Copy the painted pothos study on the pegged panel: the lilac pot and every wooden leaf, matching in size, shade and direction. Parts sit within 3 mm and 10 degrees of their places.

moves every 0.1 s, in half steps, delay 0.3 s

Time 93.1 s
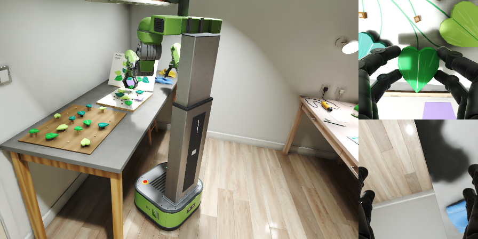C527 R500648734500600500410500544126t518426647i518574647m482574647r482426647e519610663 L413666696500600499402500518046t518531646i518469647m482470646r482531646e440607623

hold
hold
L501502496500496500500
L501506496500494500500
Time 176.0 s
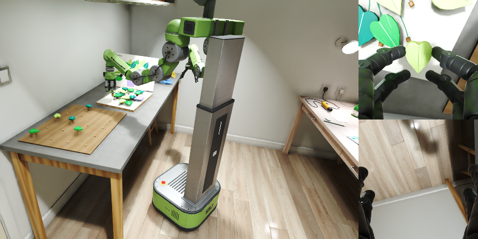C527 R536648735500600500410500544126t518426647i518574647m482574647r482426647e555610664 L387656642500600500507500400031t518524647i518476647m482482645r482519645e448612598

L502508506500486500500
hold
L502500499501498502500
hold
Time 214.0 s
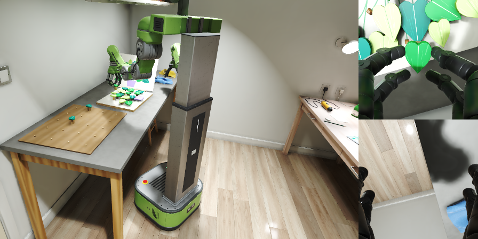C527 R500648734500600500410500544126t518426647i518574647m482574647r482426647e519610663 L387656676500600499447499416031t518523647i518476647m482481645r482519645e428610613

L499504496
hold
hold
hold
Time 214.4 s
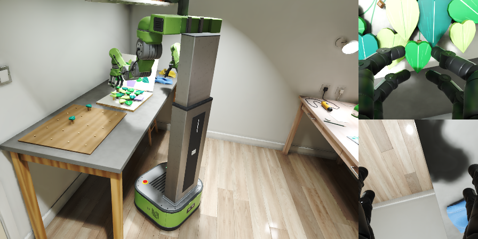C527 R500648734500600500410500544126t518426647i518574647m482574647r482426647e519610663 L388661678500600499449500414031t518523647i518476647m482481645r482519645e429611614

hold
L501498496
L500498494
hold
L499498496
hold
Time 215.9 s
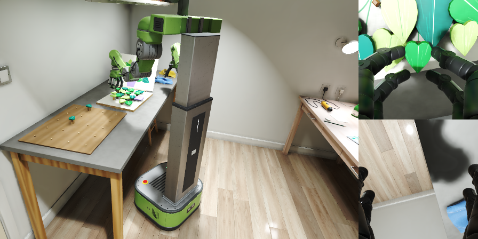C527 R500648734500600500410500544126t518426647i518574647m482574647r482426647e519610663 L388664677499600501450500413031t518523647i518476647m482481645r482519645e430614612

L501506496
hold
hold
L499498498t500498499i500503499
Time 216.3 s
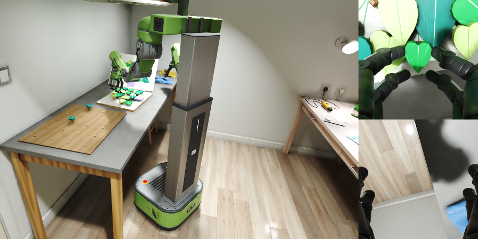C527 R500648734500600500410500544126t518426647i518574647m482574647r482426647e519610663 L388666677499600501450500413031t518523647i518476647m482481645r482519645e430614612

Lt500499500i500500501
Lt500501500i500499500m500499500r500501500
L501496497t500502500i500499500m500498500r500502500
Lt500503500i500498500m500497500r500503500
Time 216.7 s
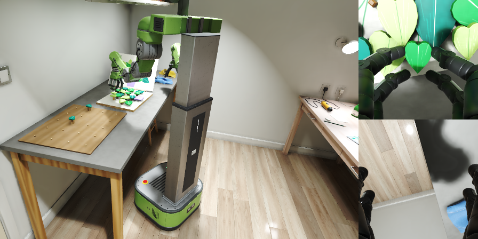C527 R500648734500600500410500544126t518426647i518574647m482574647r482426647e519610663 L388666677499600501450500413031t518523647i518476647m482481645r482519645e430614612

L501494497t500503500i500497500m500496500r500504500
L501490496t500503500i500497500m500493501r500506501
L498482494t500501500i500499500m500495501
L494478483t500503500i500498500m500494501r500506501
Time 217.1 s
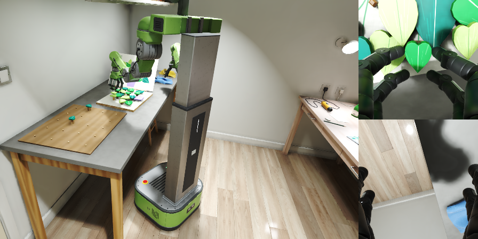C527 R500648734500600500410500544126t518426647i518574647m482574647r482426647e519610663 L388666677499600501450500413036t518526647i518474647m482479645r482521645e430614612

L487476469r500505500
L477484440500502500500m500497500
L466490414499504498500m500498500r500502500
L460496402499504498500
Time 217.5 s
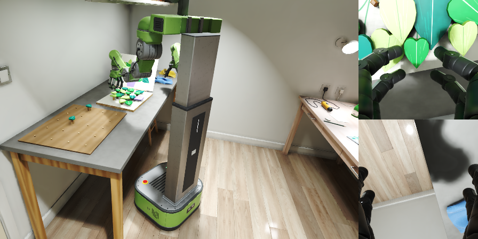C527 R500648734500600500410500544126t518426647i518574647m482574647r482426647e519610663 L387662675499600501450500414042t518529647i518471647m482473646r482527646e429615611

L457498401497504499500
L460500402497506499500
L460500402
L459500400498504501500
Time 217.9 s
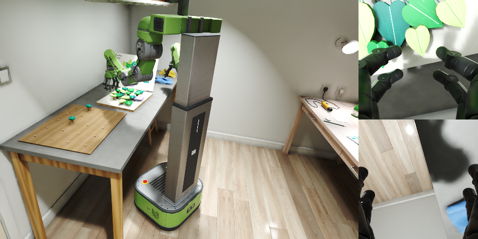C527 R500648734500600500410500544126t518426647i518574647m482574647r482426647e519610663 L380660658499600502448501415044t518530647i518470647m482470647r482530646e428619599

L459500400498504501500
L459500400497506499500
L459498400
L459500400498504501500
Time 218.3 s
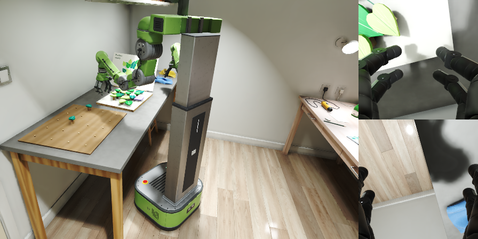C527 R500648734500600500410500544126t518426647i518574647m482574647r482426647e519610663 L371660637499600501445500417044t518530647i518470647m482470647r482530646e428622588

L460502404498504501500
L463504411498504501500
L469508422497504499500t500499499i500502499
L479512446t500498499i500501499m500501500r500499500e492498482
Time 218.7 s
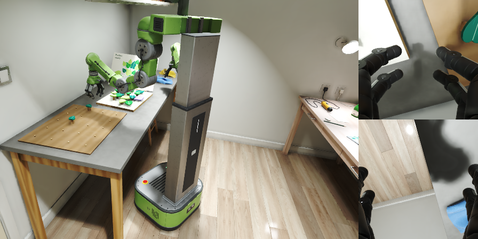C527 R500648734500600500410500544126t518426647i518574647m482574647r482426647e519610663 L362660617500600501442500419044t518530647i518470647m482470647r482530646e426622579

L490514470t500499500i500501500e497500491
L496508489e501500496
Lr500499500
L502498499501500502500
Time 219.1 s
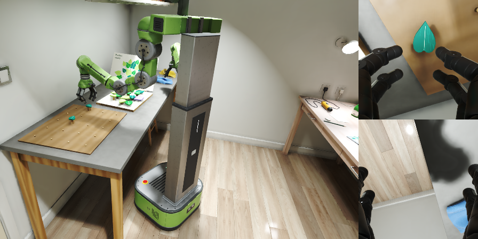C527 R500648733500600500410500544126t518426647i518574647m482574647r482426647e519610663 L356663603501600500440500420041t518529646i518472646m482471647r482530646e425622575

hold
hold
L501506497
L504514499
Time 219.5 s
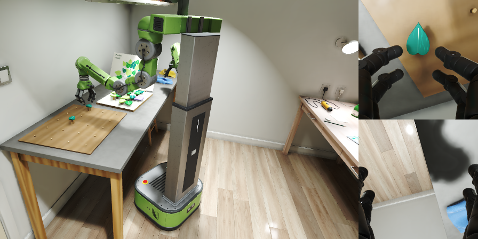C527 R500648734500600500410500544126t518426647i518574647m482574647r482426647e519610663 L356663602500600500440500420041t518529647i518472647m482471647r482529646e425622575

L504520499
L502522499t500497500i500503500m500503500r500498500
L501516497t500495500i500505500m500505500r500495500
L501510497t500495500i500505500m500505500
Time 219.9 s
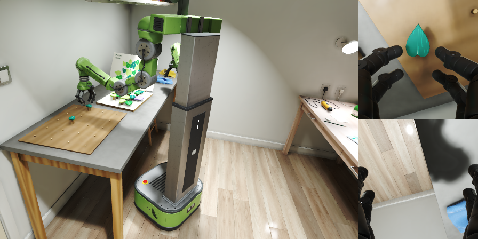C527 R500648733500600500410500544126t518426647i518574647m482574647r482426647e519610663 L356666602500600500440500420041t518529647i518472647m482471647r482529646e426623575

Lt500495500i500504500m500505500r500495500
Lt500497499i500505499m500503499r500497499
Li500506498m500503499r500497499
Lt500496499i500508498m500504499r500496499
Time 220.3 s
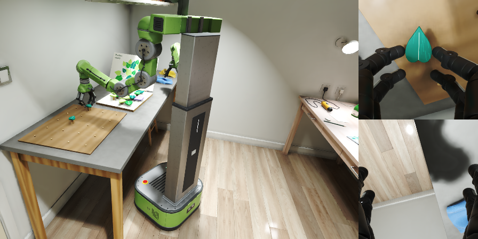C527 R500648733500600500410500544126t518426647i518574647m482574647r482426647e519610663 L356669602500600500440500420033t518525647i518475647m482476647r482524646e426624574

L502500499t500495499
L502498499i500506499
L502492499
L502480499
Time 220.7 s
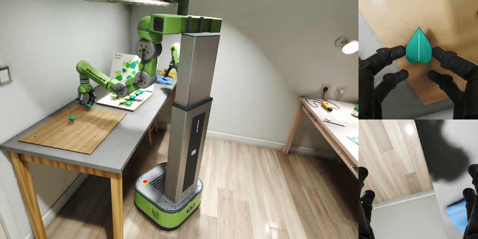C527 R500648733500600500410500544126t518426647i518574647m482574647r482426647e519610663 L356669602500600500440500420031t518524647i518477647m482480646r482520645e426624574

L504458501500504500500
L508440506500510500500
L520442514500520500500
L529450522499528498500
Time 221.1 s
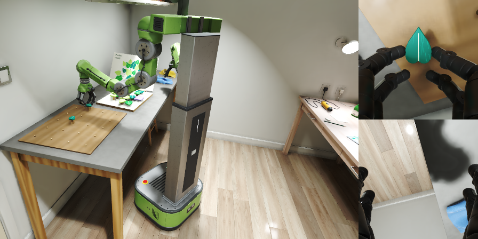C527 R500648733500600500410500544126t518426647i518574647m482574647r482426647e519610663 L357666602500600500440500420031t518524647i518476647m482481645r482519645e426623575

L534466526499534498500
L538478529500538500500
L538490529500538500500
L538494529499538498500
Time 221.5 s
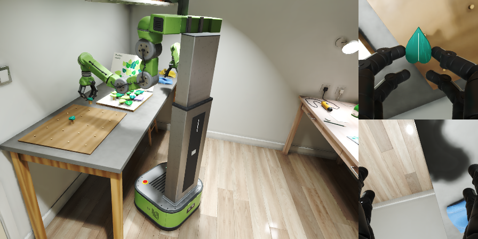C527 R500648733500600500410500544126t518426647i518574647m482574647r482426647e519610663 L361655605500600500428500431031t518524647i518476647m482481645r482519645e428617576

L537498527499538498500
L537498527502538499500
L537500527502536499500
L537500527500536500500
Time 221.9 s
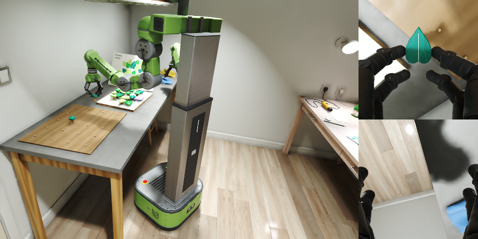C527 R500648734500600500410500544126t518426647i518574647m482574647r482426647e519610663 L369653612500600500411499454031t518524647i518476647m482481645r482519645e433615577

L537500527499538498500
L538498529499538498500
L538498529500538500500
L537500527502538499500
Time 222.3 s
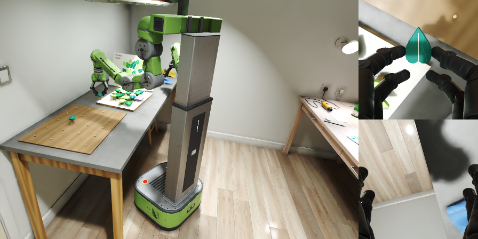C527 R500648734500600500410500544126t518426647i518574647m482574647r482426647e519610663 L376653618499600500402499480031t518524647i518476647m482481645r482519645e438615578

L537500527502538499500
L537498527500536500500
L537498527500536500500
L535500528502538499500
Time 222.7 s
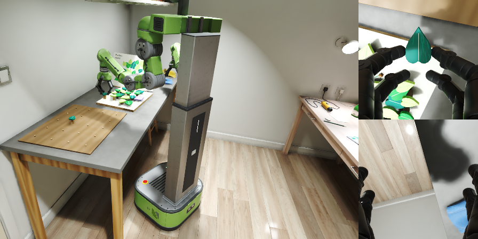C527 R500648734500600500410500544126t518426647i518574647m482574647r482426647e519610663 L384653625500600500400500508031t518524647i518476647m482481645r482519645e441614578

L535500528502538499500
L537498527500538500500
L537498527500538500500
L537498527499536498500
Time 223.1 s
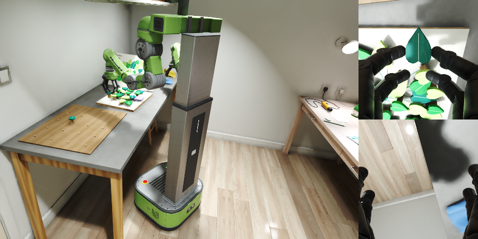C527 R500648734500600500410500544126t518426647i518574647m482574647r482426647e519610663 L392653631500600500407500536031t518524647i518476647m482481645r482519645e444614579

L537500527501536497500
L537500527502538499500
L537504527502538499500
L536508526500536500500
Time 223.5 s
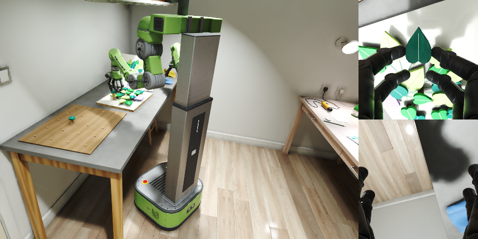C527 R500648734500600500410500544126t518426647i518574647m482574647r482426647e519610663 L399653638500600499420500560031t518524647i518476647m482481645r482519645e447612581

L534516524500534500500
L531524523502532499500
L520530514502520499500
L510528505502510499500
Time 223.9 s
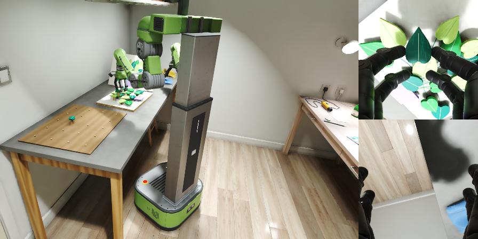C527 R500648734500600500410500544126t518426647i518574647m482574647r482426647e519610663 L407654644500600499439501579031t518524647i518476647m482481645r482519645e449613583

L504516501
L501504497
L499498498
hold
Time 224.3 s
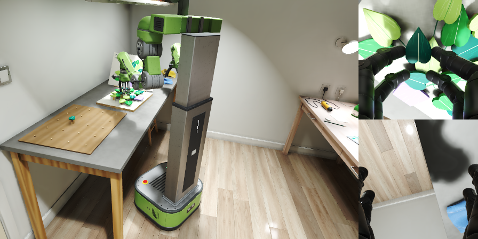C527 R500648734500600500410500544126t518426647i518574647m482574647r482426647e519610663 L411660647501600500450501587031t518524647i518476647m482481645r482519645e450616583

L499498498501500502500
L499500496499502503500
L497502497499504503500
L497508499499504503500
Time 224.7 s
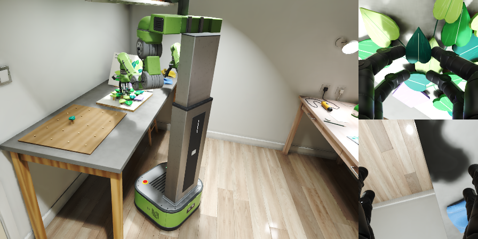C527 R500648734500600500410500544126t518426647i518574647m482574647r482426647e519610663 L411660647500600500450500587031t518524647i518476647m482481645r482519645e450616583

L499512498501502502500
L501512497
L501510497
L501510497
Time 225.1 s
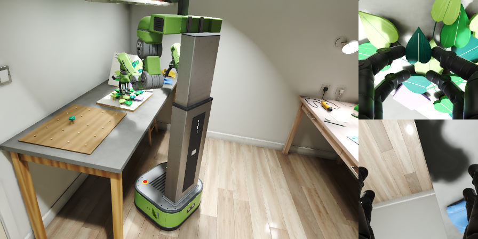C527 R500648734500600500410500544126t518426647i518574647m482574647r482426647e519610663 L410662647499600499452500588031t518524647i518476647m482481645r482519645e450616583

L501510497
L499510498
L499510498
hold
